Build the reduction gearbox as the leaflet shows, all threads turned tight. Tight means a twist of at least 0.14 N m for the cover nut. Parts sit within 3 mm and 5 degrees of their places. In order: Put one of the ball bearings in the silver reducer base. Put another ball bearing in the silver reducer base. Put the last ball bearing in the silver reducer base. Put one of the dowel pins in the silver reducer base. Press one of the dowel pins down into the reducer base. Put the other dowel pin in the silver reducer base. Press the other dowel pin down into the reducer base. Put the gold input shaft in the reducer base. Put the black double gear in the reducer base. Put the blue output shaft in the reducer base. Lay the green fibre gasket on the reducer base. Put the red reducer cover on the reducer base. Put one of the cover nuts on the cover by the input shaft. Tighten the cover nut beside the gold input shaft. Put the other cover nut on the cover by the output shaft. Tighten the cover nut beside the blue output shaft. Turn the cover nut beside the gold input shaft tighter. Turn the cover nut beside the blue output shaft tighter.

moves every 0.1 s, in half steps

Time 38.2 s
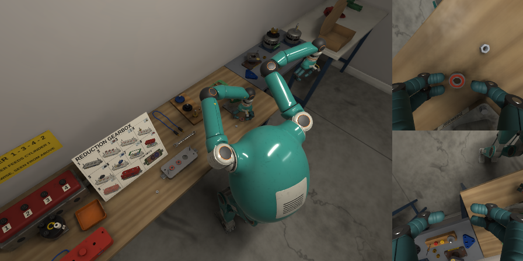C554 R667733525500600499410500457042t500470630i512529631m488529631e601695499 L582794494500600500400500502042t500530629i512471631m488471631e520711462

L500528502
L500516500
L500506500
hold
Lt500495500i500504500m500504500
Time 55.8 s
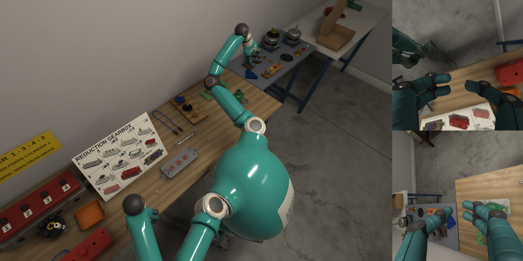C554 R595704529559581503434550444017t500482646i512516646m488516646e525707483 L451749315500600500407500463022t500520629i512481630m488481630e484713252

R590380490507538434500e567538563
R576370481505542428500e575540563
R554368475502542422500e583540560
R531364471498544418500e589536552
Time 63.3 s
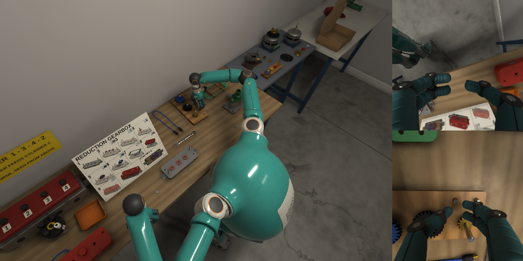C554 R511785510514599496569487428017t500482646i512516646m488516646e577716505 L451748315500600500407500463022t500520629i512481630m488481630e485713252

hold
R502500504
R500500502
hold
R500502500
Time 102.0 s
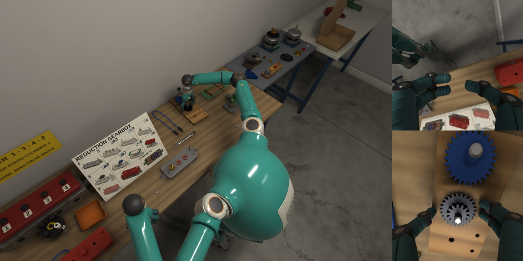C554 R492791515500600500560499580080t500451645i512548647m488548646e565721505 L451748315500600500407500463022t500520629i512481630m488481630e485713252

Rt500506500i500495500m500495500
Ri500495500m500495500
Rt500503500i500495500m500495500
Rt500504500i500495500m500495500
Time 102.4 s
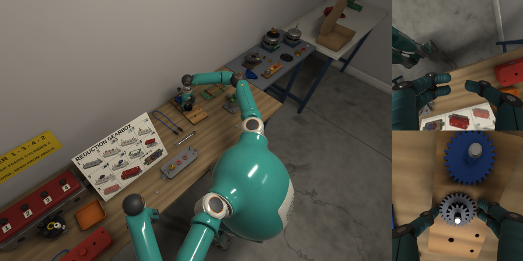C554 R492791515501600500560499580069t500457645i512543646m488544646e565721505 L451748315500600500407500463022t500520629i512481630m488481630e485713252

Rt500504500i500495500m500495500
Rt500505500i500495500m500495500
R500502500t500499500i500495500m500495500
Rt500501500i500499500m500499500
Rt500511499i500492500m500492500
Rt500523495i500485498m500485498
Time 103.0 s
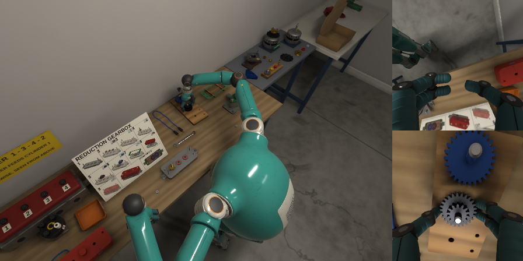C554 R492791515500600500560499580063t500460646i512540647m488540646e565721505 L451748315500600500407500463022t500520629i512481630m488481630e485713252

Rt500530492i500478496m500478496
Ri500478496
Ri500476496m500477496
Rt500528493
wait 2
R500488500
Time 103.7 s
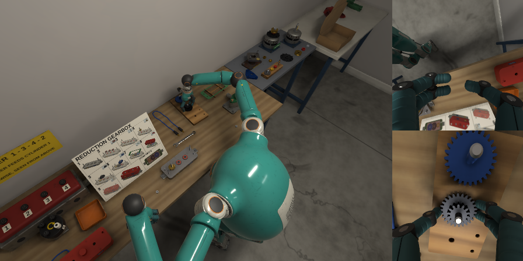C554 R492791515501600500560499580060t500462645i512540646m488539646e565721505 L451748315500600500407500463022t500520629i512481630m488481630e485713252

R500472500
R500460496500498502500
R496456486500496502500t500527491i500478495m500479495
R487458456500488500500e494478494
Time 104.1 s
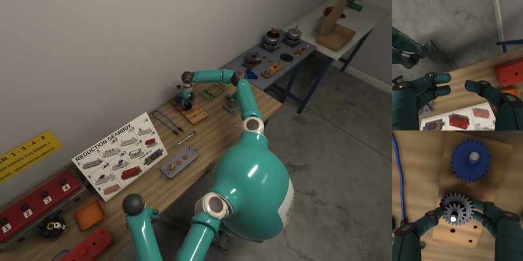C554 R491783513500600500559500581051t500466645i512535646m488535646e566718505 L451748315500600500407500463022t500520629i512481630m488481630e485713252

R481462426500480500500
R476470406500470500500
R476478404500466500500
R478486408500464500500
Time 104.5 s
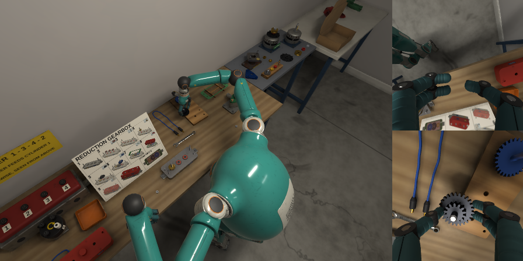C554 R486778493500600500539500592051t500466645i512535646m488534646e561715503 L451748315500600500407500463022t500520629i512481630m488481630e485713252

R480488414500462500500
R484490418498462500500
R484492422498462500500e466494489
R487492426500462500500e464490487
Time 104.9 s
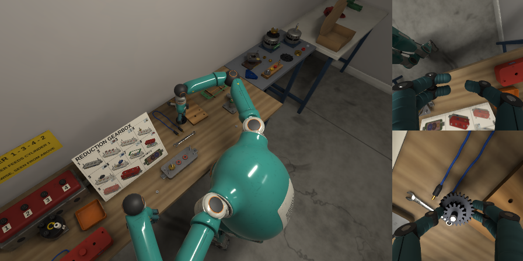C554 R482776476500600500511500599051t500466645i512535646m488534646e554715501 L451748315500600500407500463022t500520629i512481630m488481630e485713252

R489492428500464500500
R489492430500464500500
R489496430500462500500
R491496430498462500500
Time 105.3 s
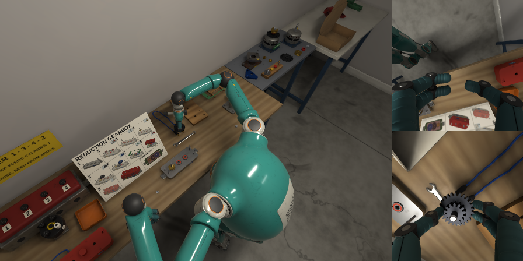C554 R480775461500600500484500599051t500466645i512535646m488534646e546714498 L451748315500600500407500463022t500520629i512481630m488481630e484713253

R493496428498464500500
R493496428500464500500
R493496426500462500500e456494475
R492496422500462500500e453492471
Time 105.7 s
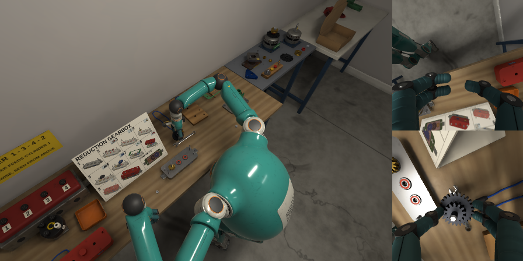C554 R478775445500600500457500590051t500466645i512535646m488534646e537714494 L451748315500600500407500463022t500520629i512481630m488481630e485713252

R494498420500464500500
R498500414498464500500
R500500408498462502500
R506504402500464502500
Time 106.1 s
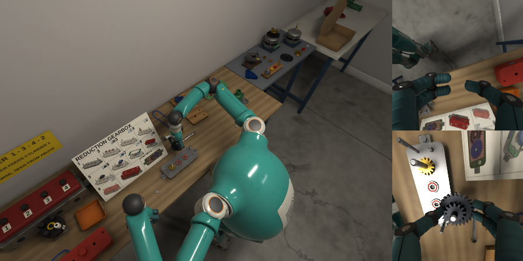C554 R478775429500600500437500578051t500466645i512535646m488534646e526714486 L451748315500600500407500463022t500520629i512481630m488481630e485713252

R510510400500468500500
R516518416500476500500
R517524440500484500500e469506469
R513526470e484510484
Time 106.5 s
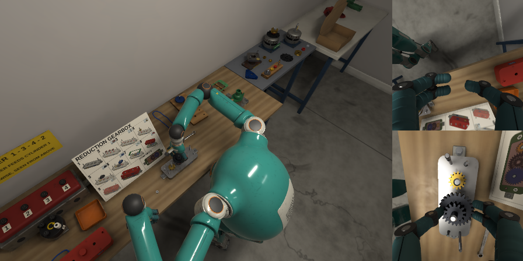C554 R481780410500600500423500564051t500466645i512535646m488534646e516716477 L451748315500600500407500463022t500520629i512481630m488481630e485713252

R506526490498498500500e492512492
R502518500
hold
hold
hold
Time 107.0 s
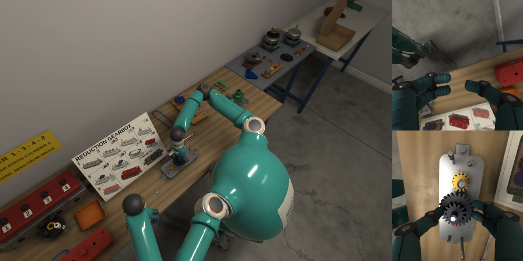C554 R481783410500600500423500564051t500466645i512535646m488534646e515718477 L451748315500600500407500463022t500520629i512481630m488481630e485713252

R500500500500510500500
R498500502500518500500
R500500502500514500500
hold
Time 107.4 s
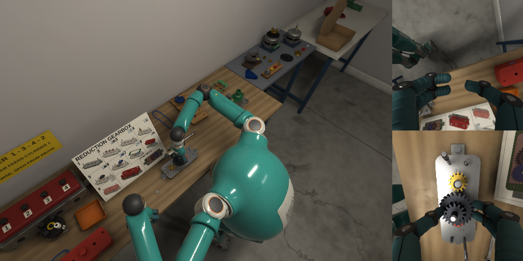C554 R481784410500600500429500570051t500466645i512535646m488534646e515718477 L451748315500600500407500463022t500520629i512481630m488481630e485713252

hold
hold
R500504500500500502500
R500512500
R500516500
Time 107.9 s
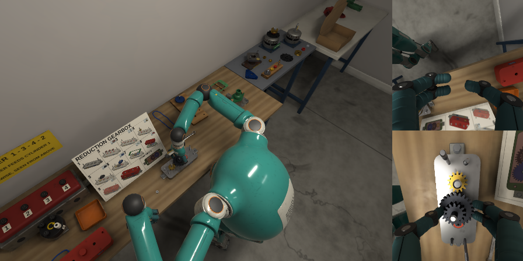C554 R481785410499600500429499570051t500466645i512535646m488534646e515719477 L451748315500600500407500463022t500520629i512481630m488481630e485713252

R500516500
R502516500500500500500
R502516500
hold
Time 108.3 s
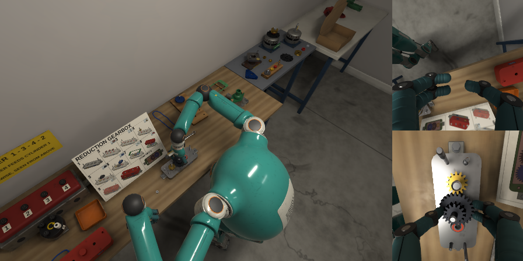C554 R480787410498600499429499570051t500466645i512535646m488534646e515720477 L451748315500600500407500463022t500520629i512481630m488481630e485713252

R504512500
hold
hold
R504504500
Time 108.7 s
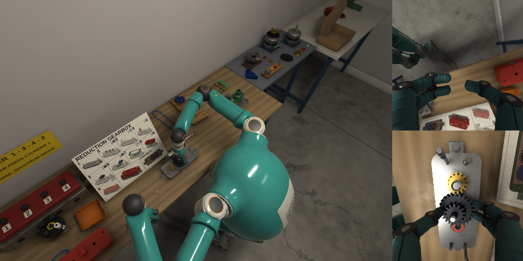C554 R480787410498600499429499570051t500466645i512535646m488534646e515720477 L451748315500600500407500463022t500520629i512481630m488481630e485713252

R504496500
R504488500
R504480500
R504476500
